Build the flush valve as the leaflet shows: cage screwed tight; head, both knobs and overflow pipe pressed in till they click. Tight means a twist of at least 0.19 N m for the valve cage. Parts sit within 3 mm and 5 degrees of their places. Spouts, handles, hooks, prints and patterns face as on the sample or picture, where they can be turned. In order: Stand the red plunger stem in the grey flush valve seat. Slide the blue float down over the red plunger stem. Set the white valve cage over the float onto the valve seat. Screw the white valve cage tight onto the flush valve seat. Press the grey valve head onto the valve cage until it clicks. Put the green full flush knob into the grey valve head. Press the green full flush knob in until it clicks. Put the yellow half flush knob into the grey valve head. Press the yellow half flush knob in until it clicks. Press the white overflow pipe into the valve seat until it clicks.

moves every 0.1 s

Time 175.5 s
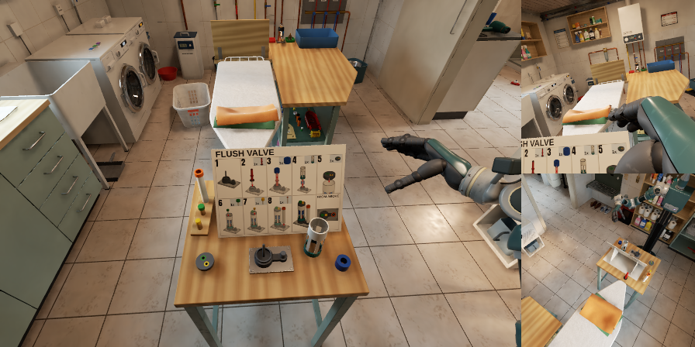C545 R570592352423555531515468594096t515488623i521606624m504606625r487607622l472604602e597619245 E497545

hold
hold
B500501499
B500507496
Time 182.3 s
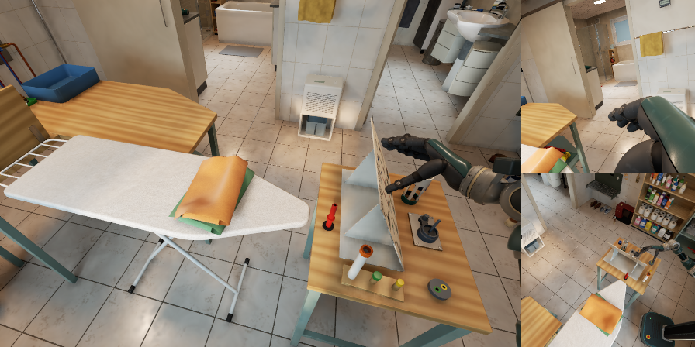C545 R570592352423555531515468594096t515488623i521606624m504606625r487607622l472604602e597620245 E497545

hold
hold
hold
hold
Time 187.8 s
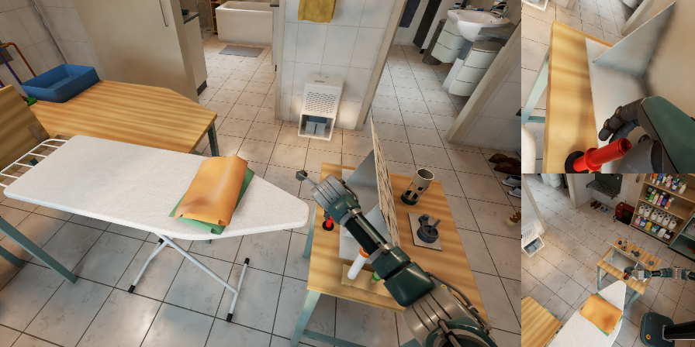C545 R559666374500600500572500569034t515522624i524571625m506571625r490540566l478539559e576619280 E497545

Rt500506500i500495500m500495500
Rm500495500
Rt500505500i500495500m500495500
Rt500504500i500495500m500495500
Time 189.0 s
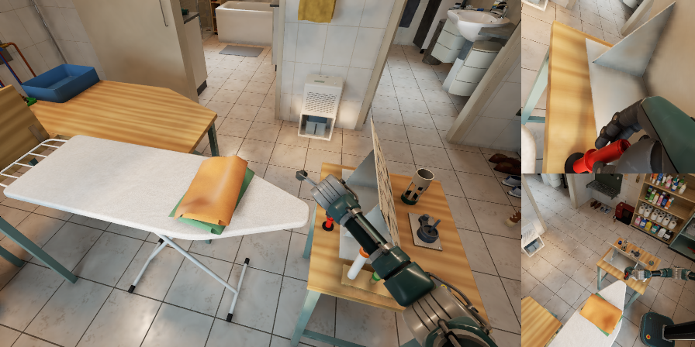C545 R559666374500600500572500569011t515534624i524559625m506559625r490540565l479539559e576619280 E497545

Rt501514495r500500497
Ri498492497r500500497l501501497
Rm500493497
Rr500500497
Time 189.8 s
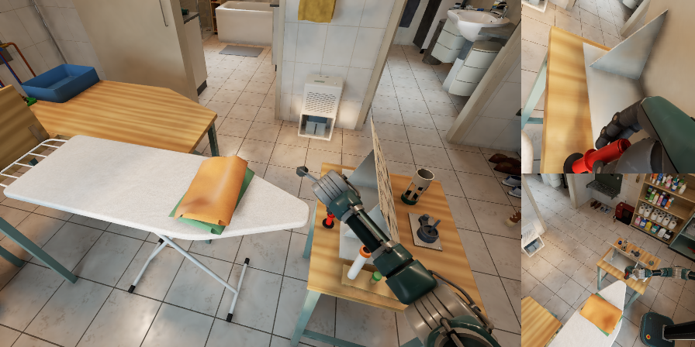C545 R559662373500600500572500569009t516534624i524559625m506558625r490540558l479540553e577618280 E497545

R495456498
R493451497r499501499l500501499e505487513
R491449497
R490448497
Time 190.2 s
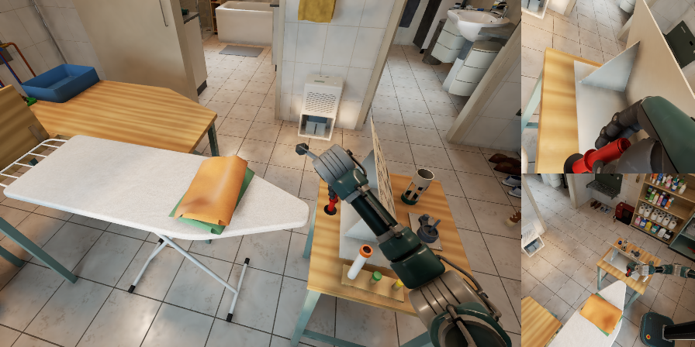C545 R556639373500600500572500569009t516535624i524559625m506558625r490541557l478541552e579614285 E497545

R489449497r500501499l500501499
R489449497
R489449497
R490453497e496480520
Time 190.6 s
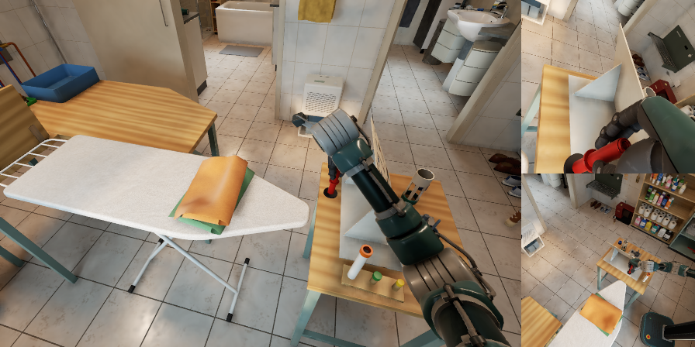C545 R552617372500600500572500569009t516535624i524559625m506558625r490542556l478542551e577607292 E497545

R491456497e504472519
R490455498500499499500e523447521
R490452497e532427521
R491454491e528425515
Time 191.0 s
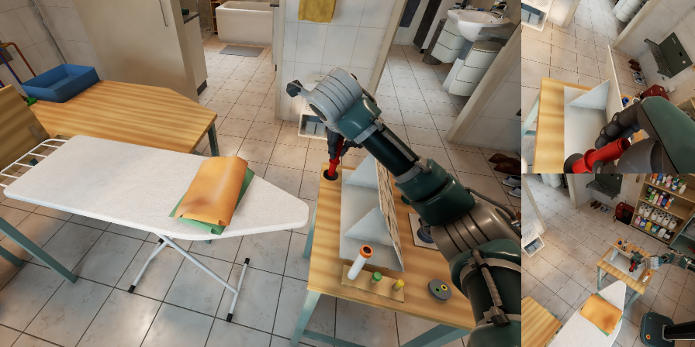C545 R548598371501600501572499570009t516535624i524559625m506558625r490542556l478542551e584587301 E497545

R487459482e522431507
R493471473e523445496
R508486468499500500500e528465484
R518497472e529481478
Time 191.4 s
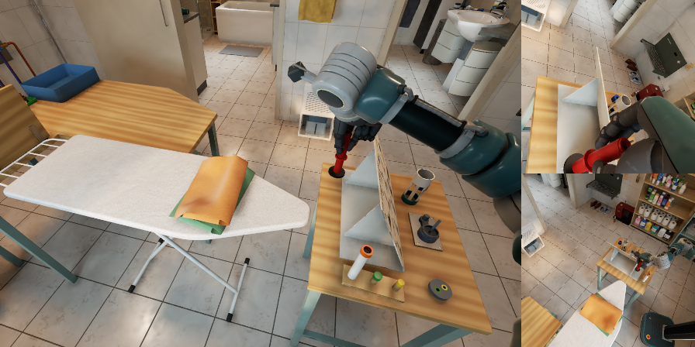C545 R549588360501600500572499570009t516535624i524559625m506558625r490542556l478542551e595563300 E497545

R520500482e523487480
R514500492e514489487
R505500497
hold
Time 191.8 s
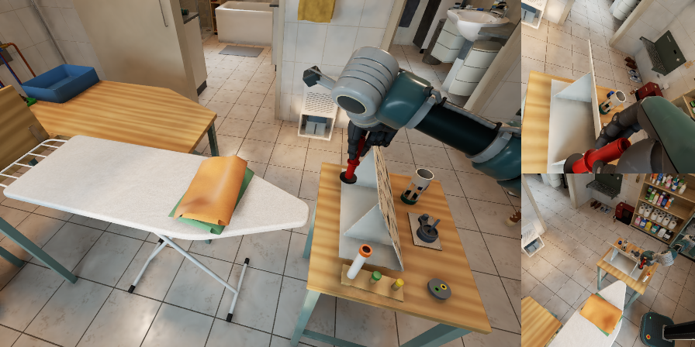C545 R553588357500600500572500570009t516535624i524559625m506558625r490542556l478542551e601559294 E497545

hold
hold
B500499500
B499495501
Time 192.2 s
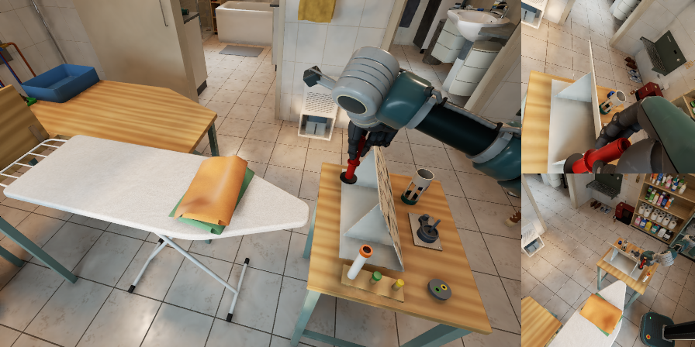C545 R553588357500600500572500570009t516535624i524559625m506558625r490542556l478542551e601559294 E497545

Rt499513496r500501500 B498490502
B497485504
B497480505
B496475506
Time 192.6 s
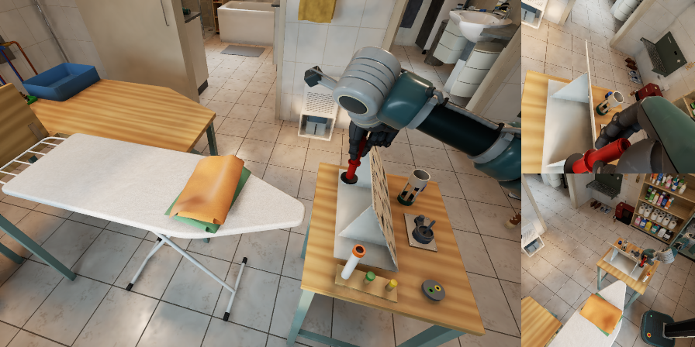C545 R554588357500600500572500570009t515534624i524559625m506558625r490543556l478542551e601559294 E497545

B495471507
B494467508
B494463509
B493460509
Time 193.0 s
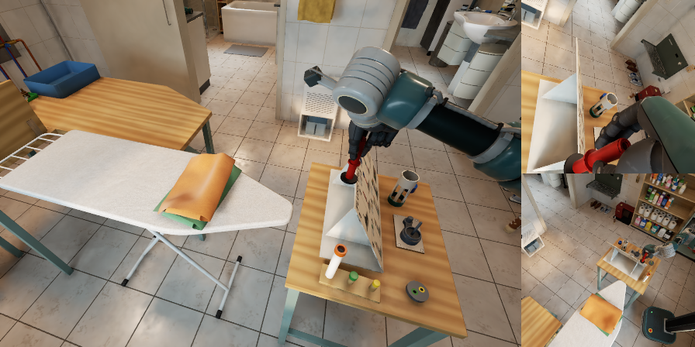C545 R554588357500600500572500570009t515534624i524559625m506558625r490543556l478542551e600559294 E497545

B493457510
B493454511
B492452512
B492451512
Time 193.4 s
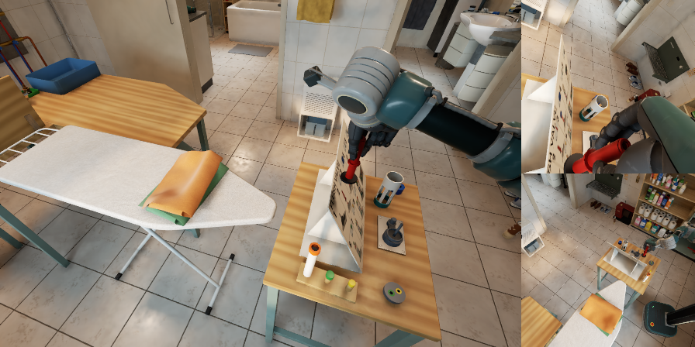C545 R554588357500600500572500570009t515534624i524559625m506558625r490543556l478542551e602559294 E497545

B492450512
B492449512
B491449512
B491450512
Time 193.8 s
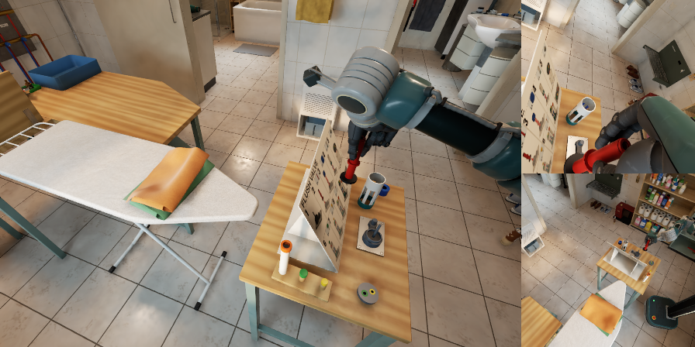C545 R553588357500600500572500570009t515534624i524559625m506558625r490543556l478542551e599559294 E497545

B492451512
B492452511
B492454511
B493456510
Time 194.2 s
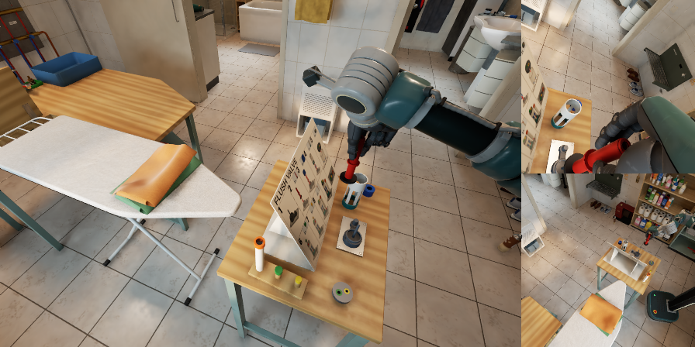C545 R553588357500600500572500570009t515534624i524559625m506558625r490543556l478542551e599559294 E497545

B494459510
B494463509
B494467508
B495471507
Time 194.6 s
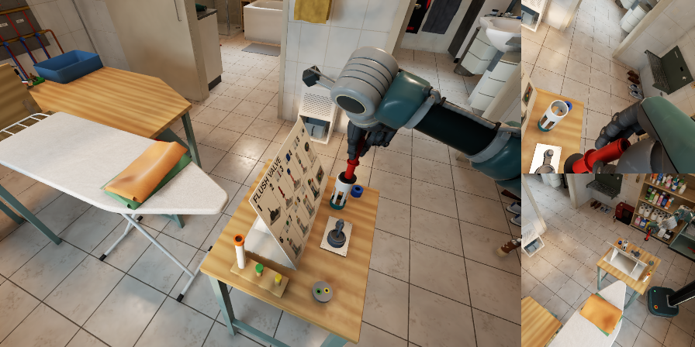C545 R553588357500600500572500570009t515534624i524559625m506558625r490543556l478542551e599559294 E497545

B496475506
B496479505
B497484504
B498489503
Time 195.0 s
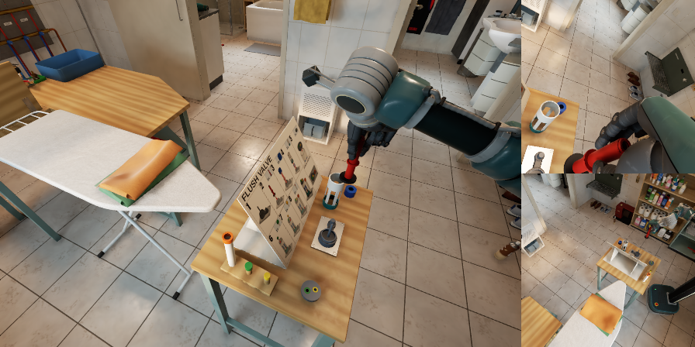C545 R553588357500600500572500570009t515534624i524559625m506558625r490543556l478542551e600559295 E497545

hold
hold
hold
hold
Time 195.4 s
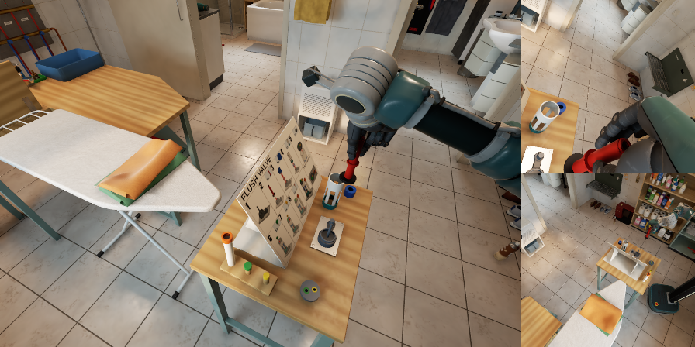C545 R553588357500600500572500570009t515534624i524559625m506558625r490543556l478542551e601559295 E497545

hold
hold
R499501499
R498505499e500506500
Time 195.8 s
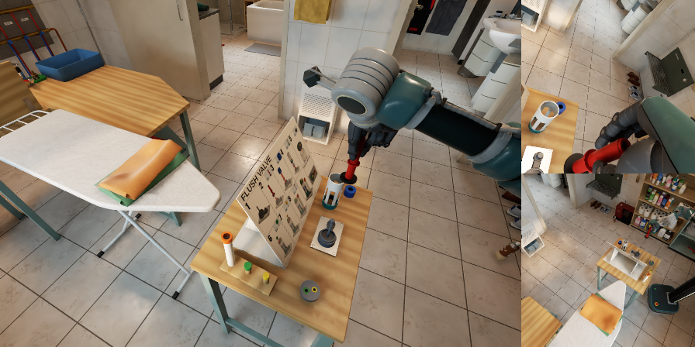C545 R553588357500600500572500570009t515534624i524559625m506558625r490543556l478542551e601559294 E497545

R498511499e501512499
R498516499e501517499
R499521498e501519499
R499524498e501522499
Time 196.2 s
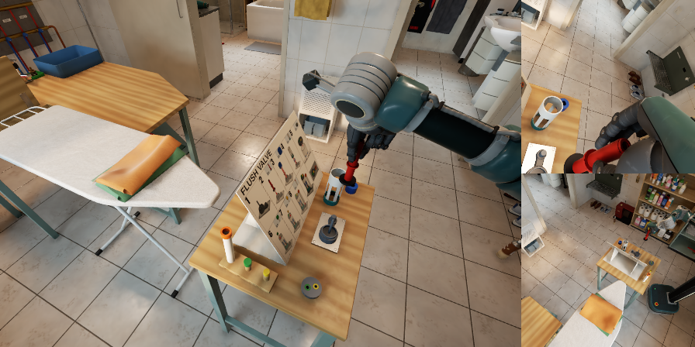C545 R553590357500600500572500570009t515534624i524559625m506558625r490543556l478542551e601560294 E497545

R499522499e501523499
R498518499e500521500
R498518498e501520499
R499516498e501518499
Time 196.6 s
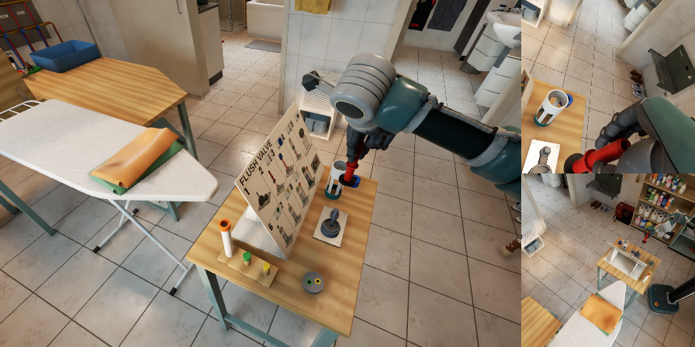C545 R553590357500600500572500570009t515534624i524559625m506558625r490543556l478542551e601559294 E497545

R500515499e501517499
R499516499e500517500
R499520499e501520499
R499520499e501521499
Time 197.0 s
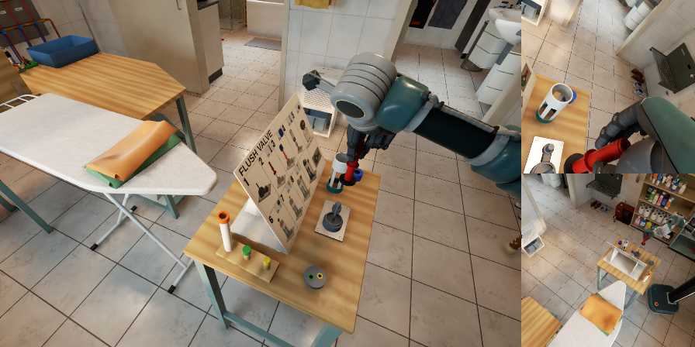C545 R553590357500600500572500570009t515534624i524559625m506558625r490543556l478542551e601558294 E497545

R499518499e501521499
R499516498e500519500
R498520498e501520499
R499518499e501519499
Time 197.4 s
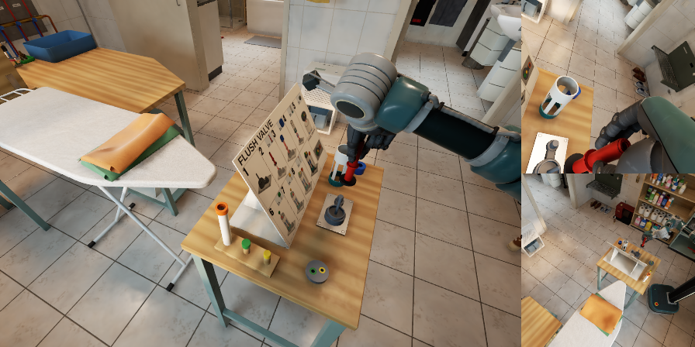C545 R553590357500600500572500570009t515534624i524559625m506558625r490543556l478542551e601559294 E497545

R499516499e501518500
R499517499e500519500
R499518499e500521500
R499513499e500517500
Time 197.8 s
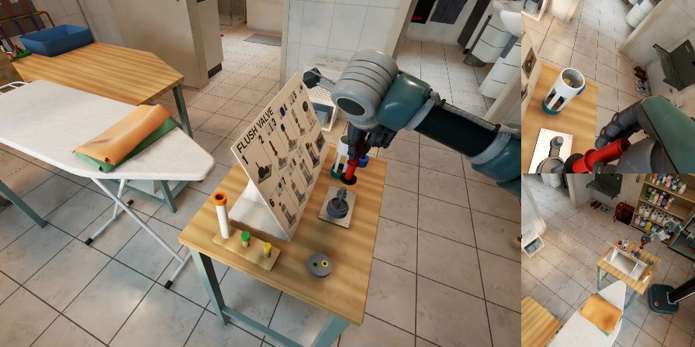C545 R553589357500600499572500570009t515534624i524559625m506558625r490543556l478542551e601558294 E497545

R499506499e500509500
hold
hold
hold
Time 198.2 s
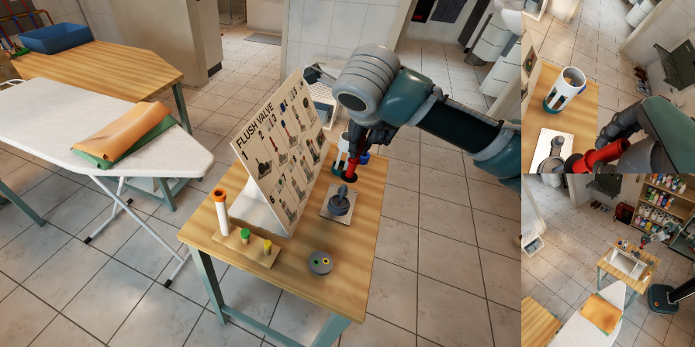C545 R553587357500600500572500570009t515534624i524559625m506558625r490543556l478542551e601558294 E497545

hold
hold
R501505500
R503510502e504499496
R503514503e505497495
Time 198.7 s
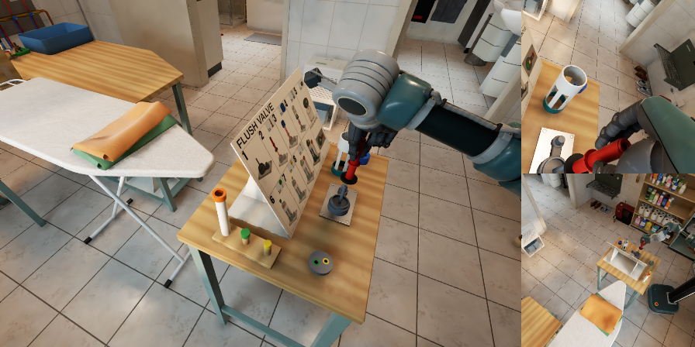C545 R554590358500600499572500570009t515534624i524559625m506558625r490543556l478542551e602558294 E497545

R502514502e504498496
R500513500e503502497
R500508499e503505497
R499503498
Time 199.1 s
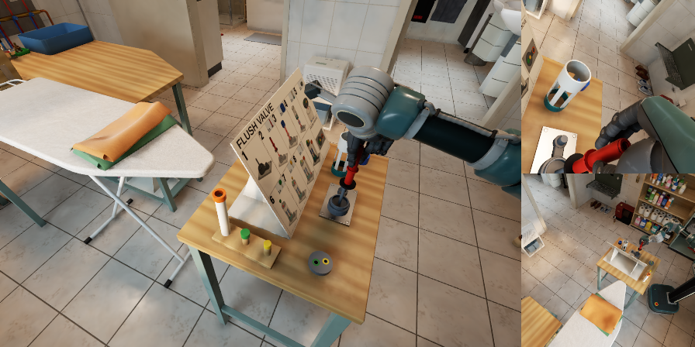C545 R555595358500600500572500570009t515534624i524559625m506558625r490543556l478542551e603559293 E497545

hold
hold
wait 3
R498499500
hold
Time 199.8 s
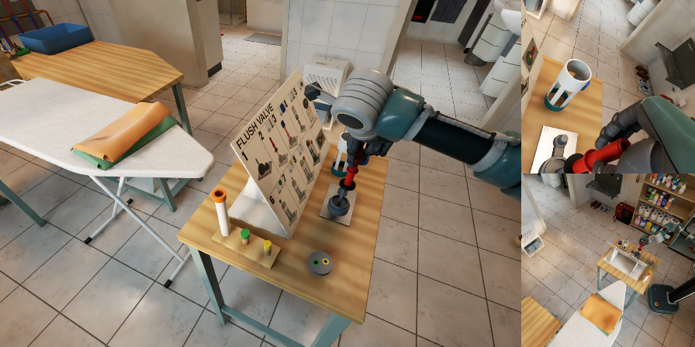C545 R555596358500600500572500570009t515534624i524559625m506558625r490543556l478542551e603559293 E497545

hold
hold
R499503499502500500500
R499507499503500500500
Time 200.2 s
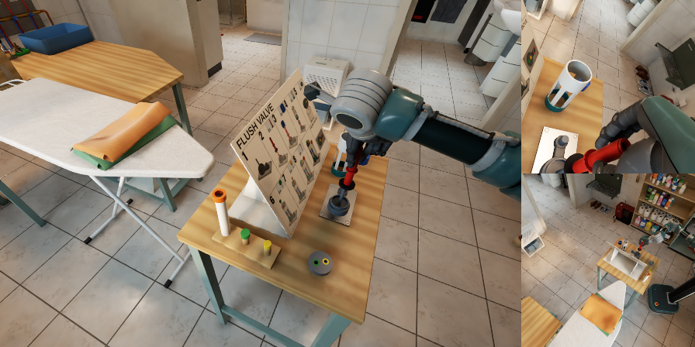C545 R555596359500600501572499570009t515534624i524559625m506558625r490543556l478542551e603559293 E497545

R499507499
R499506499
R499505499
R499504499
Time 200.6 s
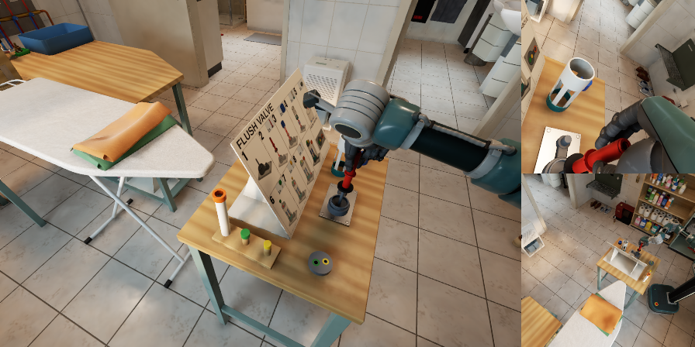C545 R555599359500600502572498570009t515534624i524559625m506558625r490543556l478542551e603561292 E497545

R499502499t498512496m499494498
hold
hold
hold
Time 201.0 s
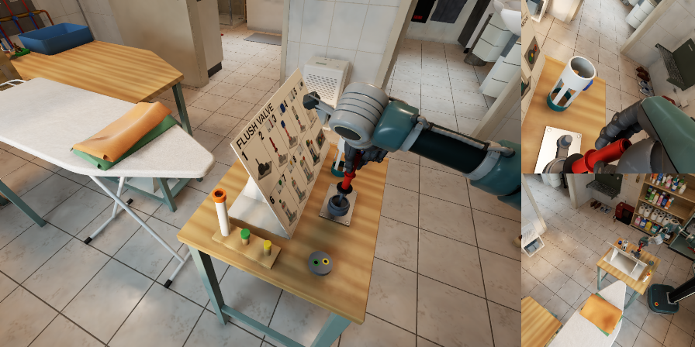C545 R555600359500600502572498570009t514535624i524559625m506559626r490543556l478542551e603561292 E497545

R499505499
R499512499
R499518499
R499522499
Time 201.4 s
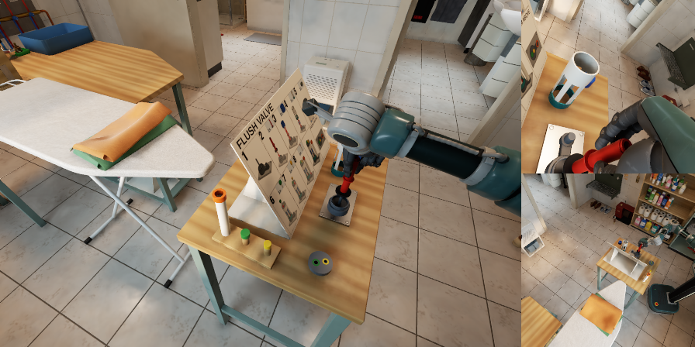C545 R555605359500600502572498570009t514535624i524558625m505559626r490543556l478542551e603563292 E497545

R498523499t501512496
R498522499501500500500
R499518499
R499513498e500502499
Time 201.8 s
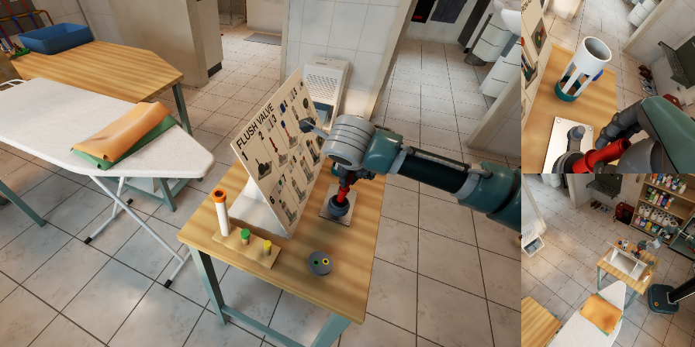C545 R555614359500600503572498570009t514535624i524559625m505559626r490543556l478542551e603567291 E497545

R499506498
R499501499
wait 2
Rt500506499i500497499m500497499
R500500499t500501500i500500501m500500501
R500499499t500499500i500501500m500501500
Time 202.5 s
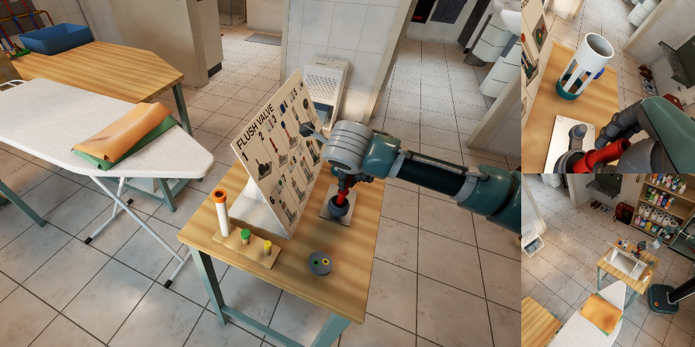C545 R555616359500600503572498570011t515533624i524559626m505559626r490543556l478542551e603567292 E497545

R499499499t500499500i500502500m500502500
Rt500498499i500502499m500503499
Rt500498500i500503500m500503500
Rt500492500i500509500m500509500r500498503l500499503
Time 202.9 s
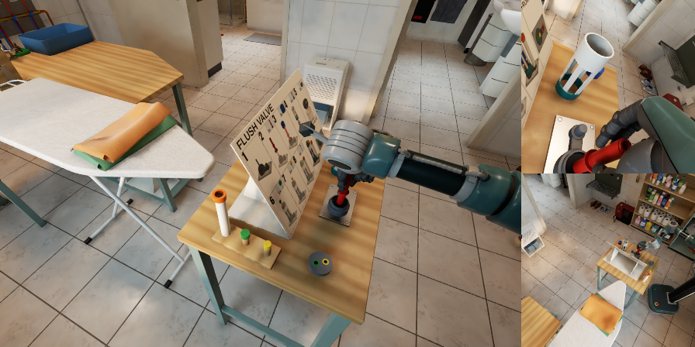C545 R555616359500600503572498570016t515531624i524562625m505562626r490543556l478542551e603567291 E497545

Rt500492500m500509500r500497504
Rm501507500r500498506l501498506
Rl500499504
R499497499t500498500i499502500l500500503
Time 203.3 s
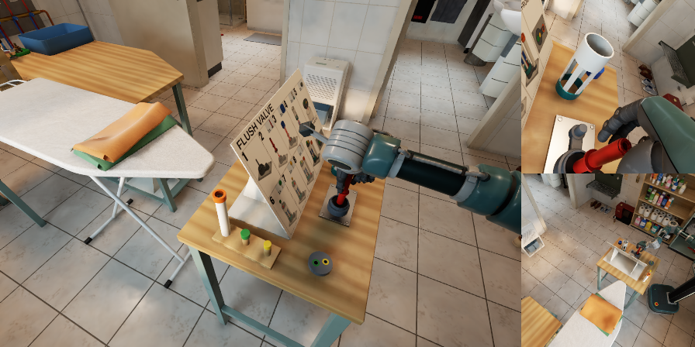C545 R555616359500600503572498570031t515524624i524570625m506570626r490540562l478540557e603567291 E497545

R499489499t500493501i499507500m500506500r500500502l500500502
R499479499t500488501i500512500m500512500r500500502
R499465499t501486500i500514500m500514500r500500502
R502457500r500500502l501500501
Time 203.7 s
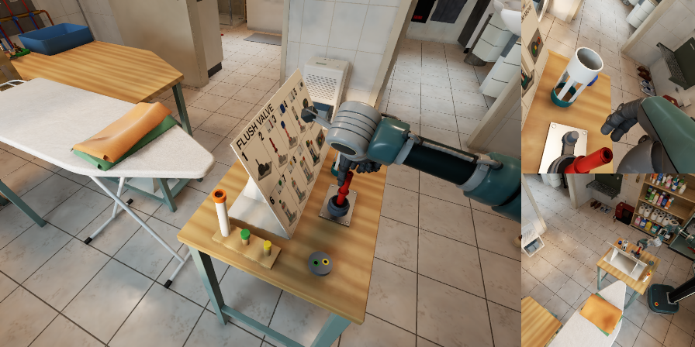C545 R555605359500600503572498570057t515511625i524583626m506583626r490540565l478540558e603564292 E497545

R511461505502501502500
R523473512503502503500t500498500
R534488520504503504500l500499501e513494485
R540499526504503504500e513497484
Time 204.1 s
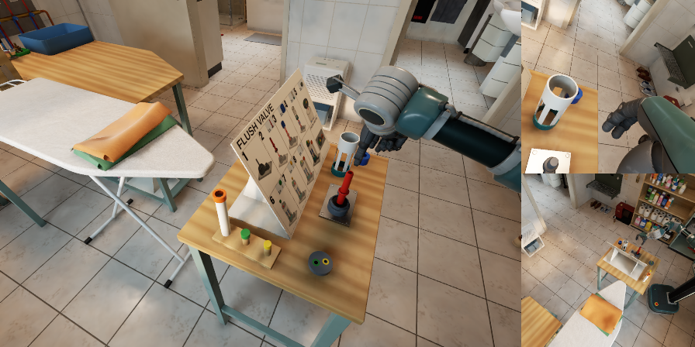C545 R566595366495600508574499567063t515508624i524585625m506586626r490540566l479539559e607560288 E497545

R541503530504503504500
R538503533505503504500
R534502536505503504500
R531501539505503504500
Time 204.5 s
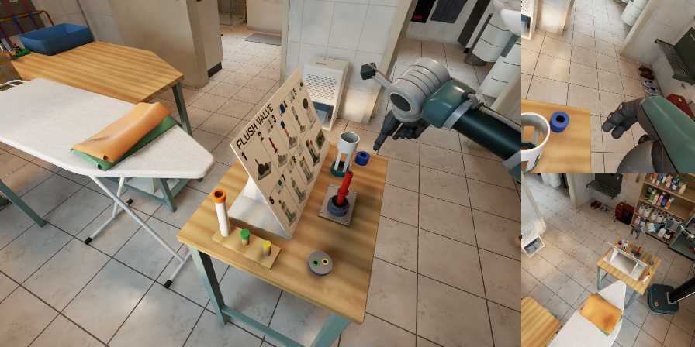C545 R582597382489598514577500564063t515508624i524586625m506586626r490540566l479539560e608561286 E497545

R528501542505503503500
R526504543506503503500
R519514541506503504500e483505519
R511526536506503504500
